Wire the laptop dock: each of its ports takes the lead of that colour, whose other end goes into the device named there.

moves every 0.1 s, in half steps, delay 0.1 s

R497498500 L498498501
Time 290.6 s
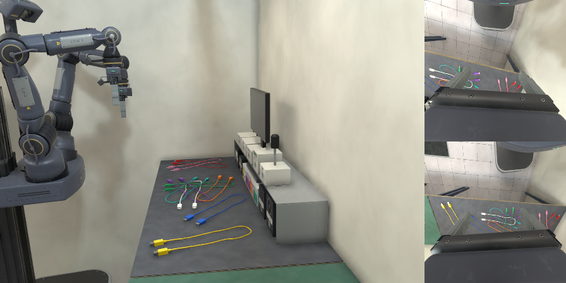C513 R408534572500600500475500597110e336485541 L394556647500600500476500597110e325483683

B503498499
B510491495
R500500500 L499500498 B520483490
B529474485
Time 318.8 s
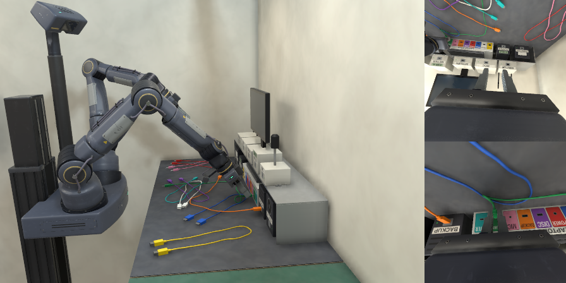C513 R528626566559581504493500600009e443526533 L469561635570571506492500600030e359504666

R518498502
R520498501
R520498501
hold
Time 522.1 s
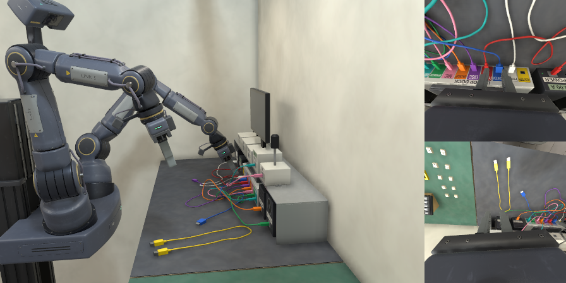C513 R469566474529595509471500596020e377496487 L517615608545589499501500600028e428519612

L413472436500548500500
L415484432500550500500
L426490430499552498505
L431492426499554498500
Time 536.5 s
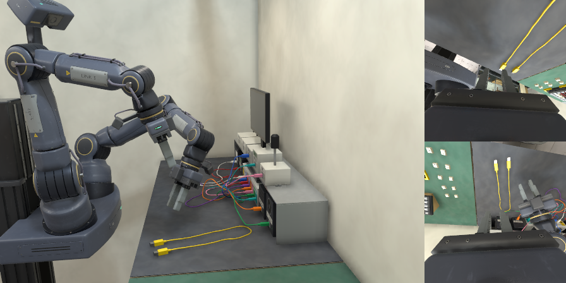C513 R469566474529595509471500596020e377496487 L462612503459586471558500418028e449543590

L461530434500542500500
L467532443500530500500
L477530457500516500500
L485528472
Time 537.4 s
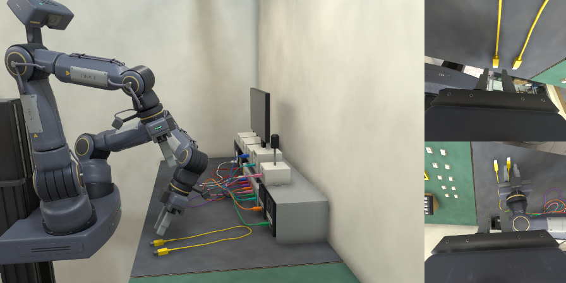C513 R469566474529595509471500596020e377496487 L454621487452586484533500406028e449555567

hold
hold
L497498502
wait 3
L513498508
L528500515499498498500
L538500519
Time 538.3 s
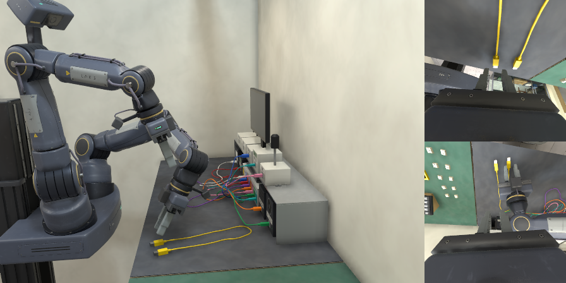C513 R469566474529595509471500596020e377496487 L454621488452586484533500406028e450555567

L538500519500498500500
L536500516500498500500
L528502512
L505510504
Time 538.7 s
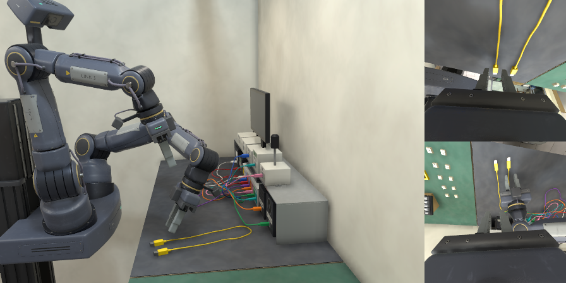C513 R469566474529595509471500596020e377496487 L463622491453586483535500406028e451557568

L480520497
L466526490
L463526489
L465526488
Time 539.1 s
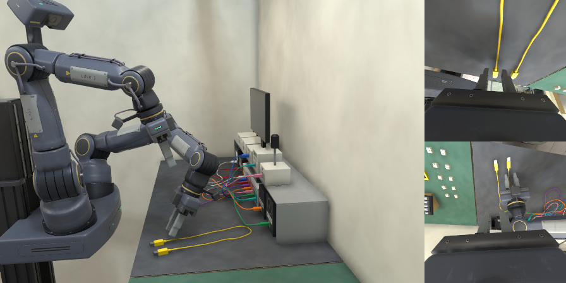C513 R469566474529595509471500596020e377496487 L461625491453587482535500406028e451558568

L471522491
L478514493
L485508496500498500500
L492504499
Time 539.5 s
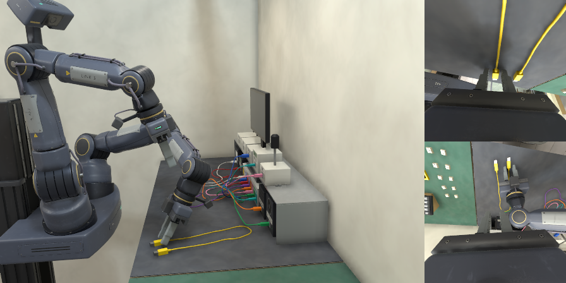C513 R469566474529595509471500596020e377496487 L455630488453587482535500406028e451559567

L496500501500500500500
hold
L498500501500500500472
hold
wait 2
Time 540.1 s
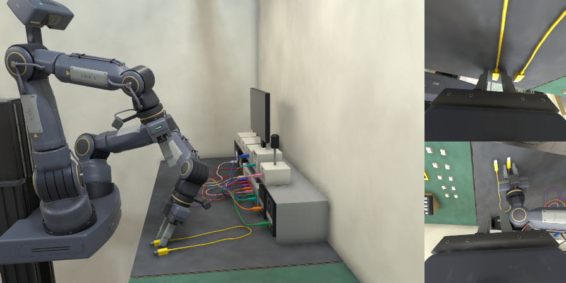C513 R469566474529595509471500596020e377496487 L454631488453587482535500406028e451559567

hold
hold
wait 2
L507488507
L521478512
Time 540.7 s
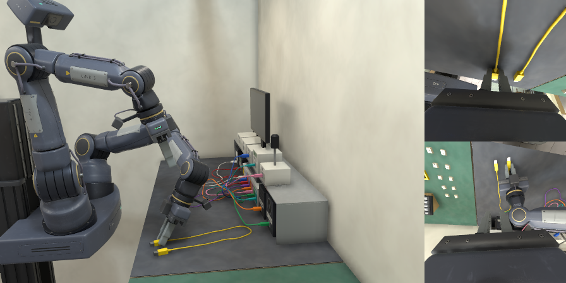C513 R469566474529595509471500596020e377496487 L455631488453586482535500407014e451559567

L532466514
L536460516
L530450518
L522446524500498500500
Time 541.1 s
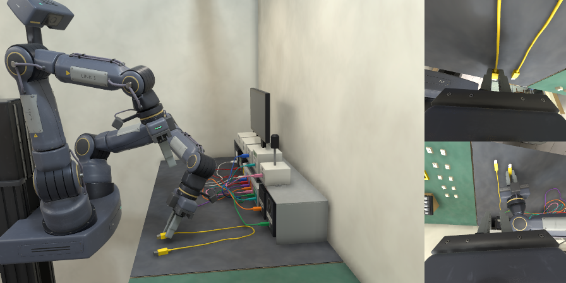C513 R469566474529595509471500596020e377496487 L460625490453586482535500407014e451558568

L524446544500484500500
L530450567500468500500e508462587
L534462583500458500500
L532478587500456500500
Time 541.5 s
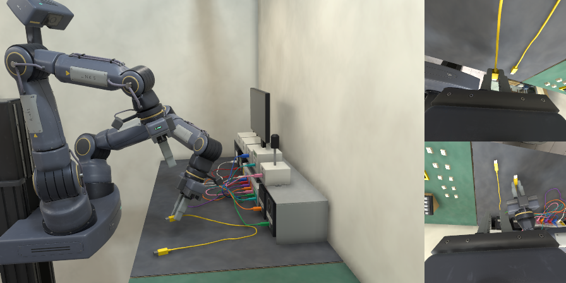C513 R469566474529595509471500596020e377496487 L466614499456587477546500411014e451551578

L531490589500452500500
L529494590500450500500
L527496586498450501500
L526496585498450501500
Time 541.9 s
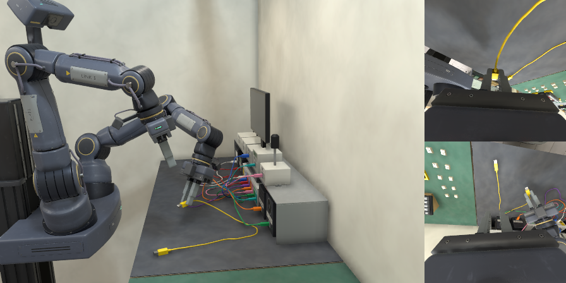C513 R469566474529595509471500596020e377496487 L473611517466587464573500432014e449543600

L526496585500448500500
L526494582500446500500
L525494580500448500500
L526496582500446500500
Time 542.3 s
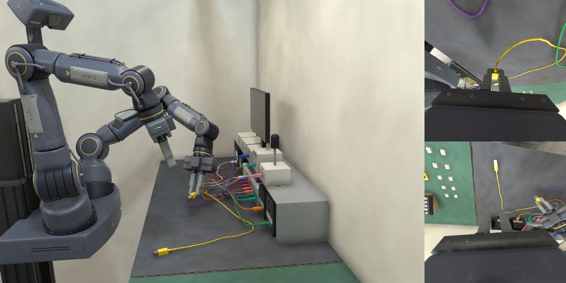C513 R469566474529595509471500596020e377496487 L479611534481586453593500463014e441535618

L525496580500446500500
L526496582500444500500
L525494580500446500500
L524496583500444500500
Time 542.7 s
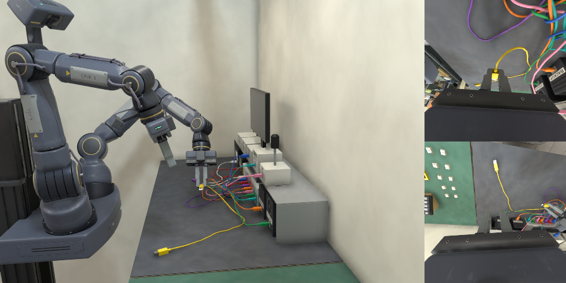C513 R469566474529595509471500596020e377496487 L485610551501586449600500502014e430528628

L523496581500446500500
L524496583500446500500
L524494583500446500500
L526494585502446499500
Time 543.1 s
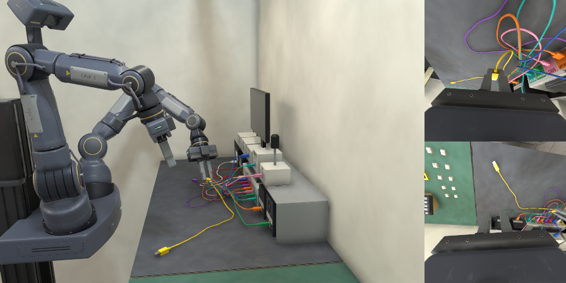C513 R469566474529595509471500596020e377496487 L490609568521586453591500541014e420521632

L528494585502444499500
L530496587502446499500
L530496587499446498500
L531496589499446498500
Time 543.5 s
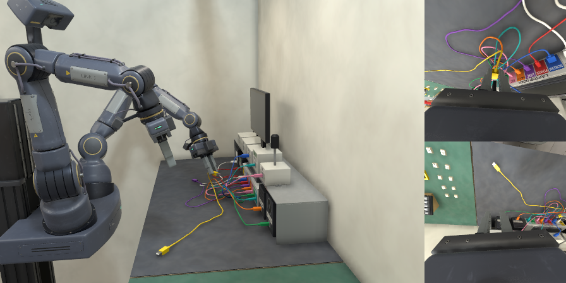C513 R469566474529595509471500596020e377496487 L495609584536586463572500570014e413516631

L531494589502448499500
L533496592502450499500
L537498591502452499500
L540504592500452500500
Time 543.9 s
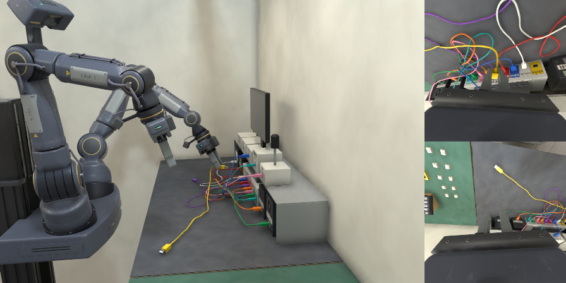C513 R469566474529595509471500596020e377496487 L503608605548585481536500593014e411513628

L543518589500452500500
L542538580502456499500
L537556559502466499500
L529566538502476499500
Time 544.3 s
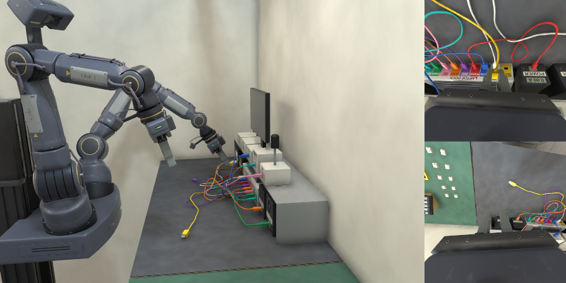C513 R469566474529595509471500596020e377496487 L512612623552586498503500600014e418516624

L519562521
L510548507500496500500
L505526504
L503508500
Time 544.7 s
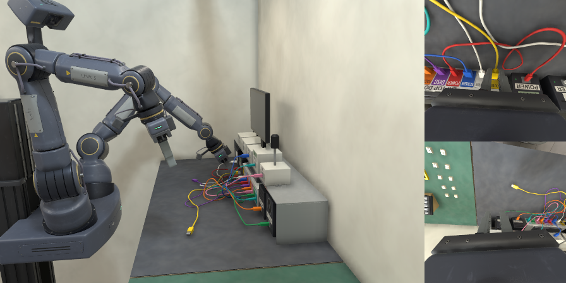C513 R469566474529595509471500596020e377496487 L517624629552585504493500600014e428523622

L502498499
hold
L502498499
hold
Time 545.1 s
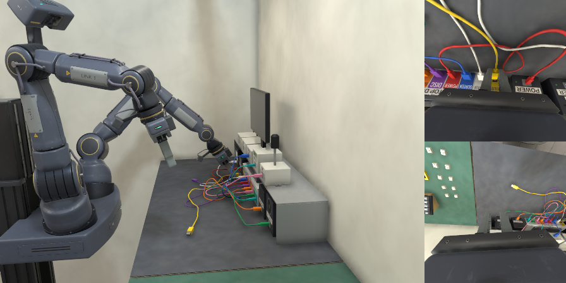C513 R469566474529595509471500596020e377496487 L518626629552586504492500600014e429524622

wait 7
L499498498
hold
hold
hold
L501500502
L503502505498500501500
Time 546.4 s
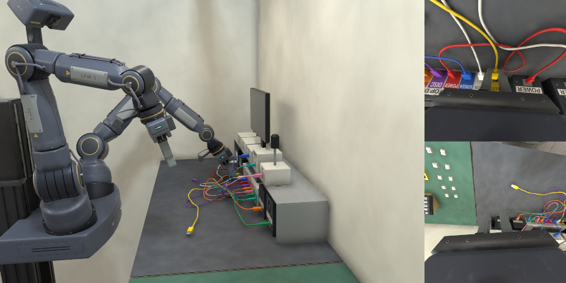C513 R469566474529595509471500596020e377496487 L518626629552586504492500600014e429524622

L508502504
L511500502
L514498500
L513498501
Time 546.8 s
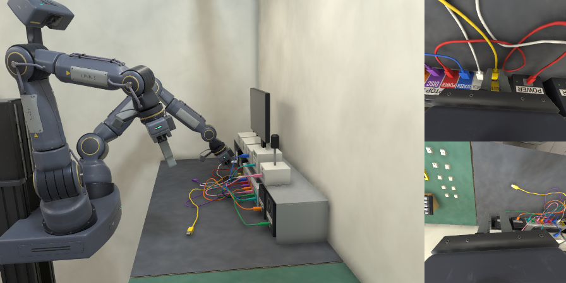C513 R469566474529595509471500596020e377496487 L521627630551586504492501600014e430525623

L514498500
L517498500
L520498501502500499500
L522498499
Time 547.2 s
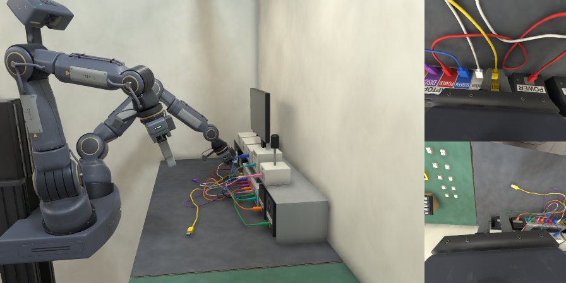C513 R469566474529595509471500596020e377496487 L522626630550586504492501600014e432527623

L520500501
hold
hold
L517500500
L522500499
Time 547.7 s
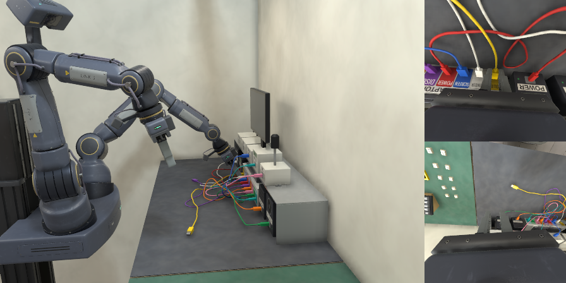C513 R469566474530595509471500596020e377496487 L524626630550587504492500600014e433528623

L523500501
hold
hold
L509500499
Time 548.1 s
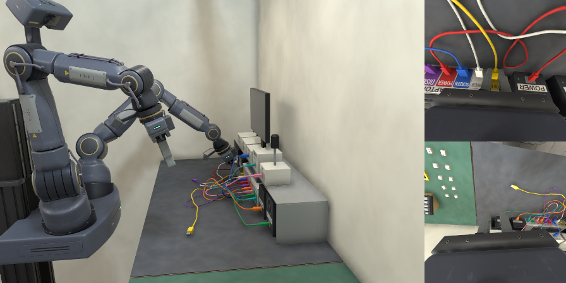C513 R468566474530595509471500596020e377496487 L524626630549587504492500600014e433528623

L497500500
L496500498
L496498498
hold
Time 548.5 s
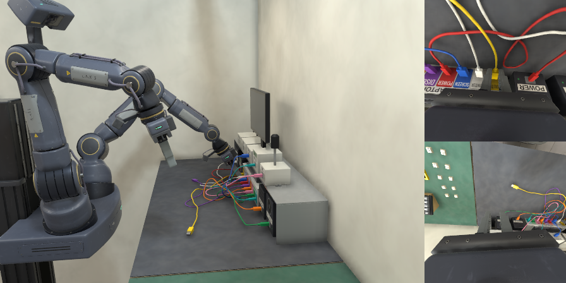C513 R469566474529595509471500596020e377496487 L524626630551586504492500600014e432527623

hold
L496498498500500500510
L496498498500500500509
hold
hold
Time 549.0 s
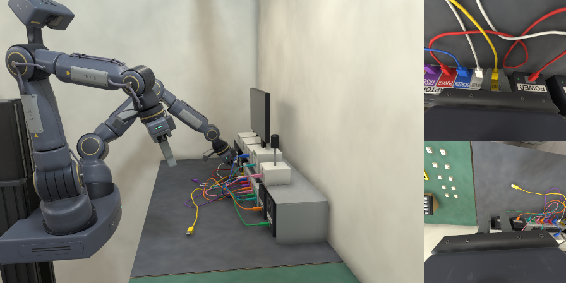C513 R469566474529595509471500596020e377496487 L524626630551586504492500600015e432527623

hold
hold
L493488500
L482468498
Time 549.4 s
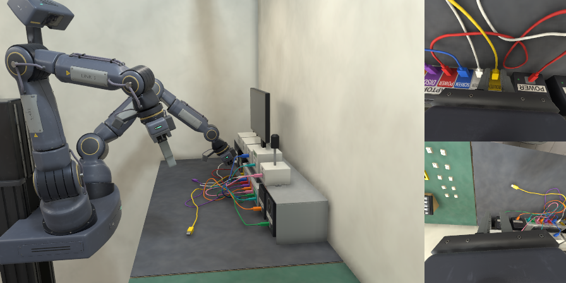C513 R469566474529595509471500596020e377496487 L523626630551586504492500600023e432527623

L469456498500488500500
L458454500500468500500
L456464500500452500506
L455472502500442500500
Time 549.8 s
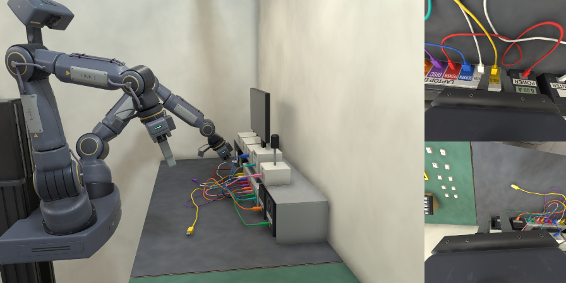C513 R469566474529595509471500596020e377496487 L518619630550586509482500598023e427520617

L456480504500440500500
L456484504500440500500
L456490504500440500500
L458494503500440500500
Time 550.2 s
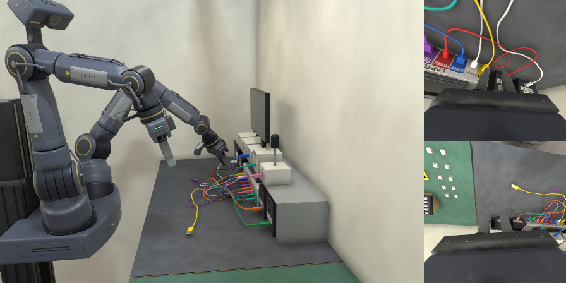C513 R469566474529595509471500596020e377496487 L509615630542586528444500583029e426514597

L458496503501440502500
L457496501501440502500e509516437
L456498500500440500500
L456500500500440500500
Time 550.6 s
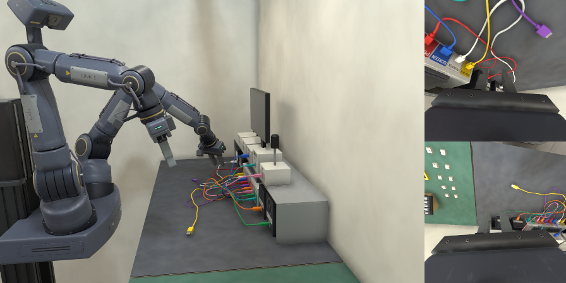C513 R469566474529595509471500596020e377496487 L501614631528586542417500556029e427516581

L456502500498440501500
L457502498498440501500
L454504498500440500500
L454504498500440500500
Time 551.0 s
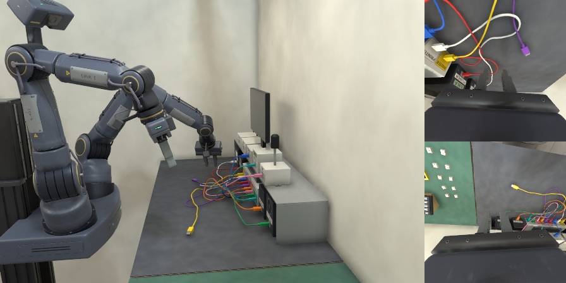C513 R469566474529595509471500596020e377496487 L491614631505587550401500510029e429520573

L452506497500442500500
L450508496500442500500
L451512493500444500500
L455514495500450500500
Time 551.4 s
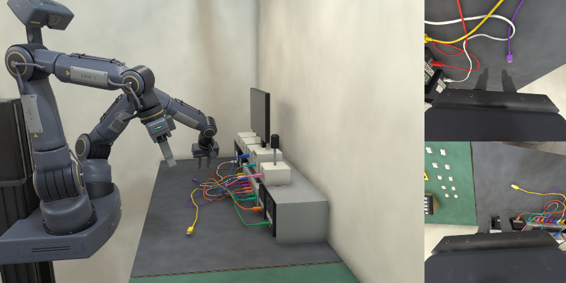C513 R469566474529595509471500596020e377496487 L483615630487586549404500473029e432525569

L463520497500462500500
L472524498500476500500
L482522498500490500500
hold
